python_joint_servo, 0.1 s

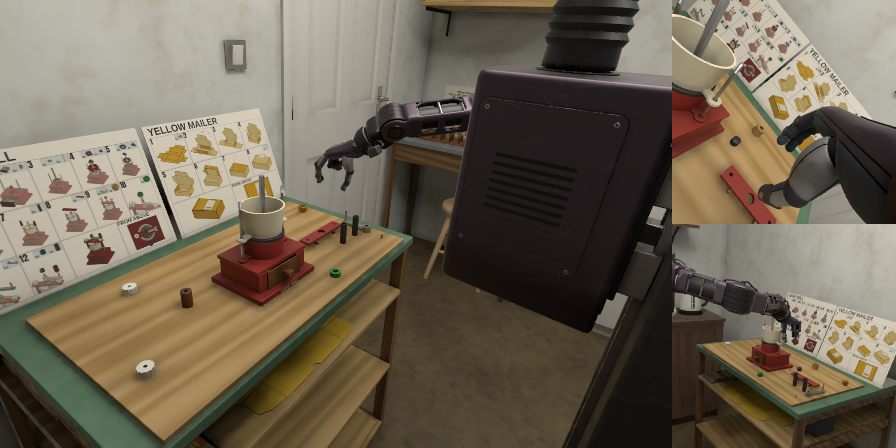R joints 80 69 -92 108 55 -38 35, 543 -249 202, 20 2 -98, 92 34 20, 47, tips 13 10 105, 20 69 105, 6 69 105, -8 33 56, -18 33 50. Torso joints 720. Base. Camera -35 441 523, 57 -70 -43, -76 -65 5
arm.servo_j([1.395, 1.196, -1.606, 1.882, 0.955, -0.657, 0.602])
arm.gripper.move(0.047)
arm.move_thumb(0.013, 0.010, 0.105)
arm.move_index(0.020, 0.069, 0.105)
arm.move_middle(0.006, 0.069, 0.105)
arm.move_ring(-0.008, 0.033, 0.056)
arm.move_little(-0.018, 0.033, 0.050)
torso.move(0.720)
base.move(0.000, 0.000, 0.000)

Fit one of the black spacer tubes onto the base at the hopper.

arm.servo_j([1.410, 1.212, -1.660, 1.675, 1.332, -0.585, 0.171])
arm.move_thumb(0.012, 0.010, 0.105)
arm.move_middle(0.006, 0.070, 0.105)
arm.move_ring(-0.008, 0.034, 0.056)
arm.move_little(-0.018, 0.032, 0.050)
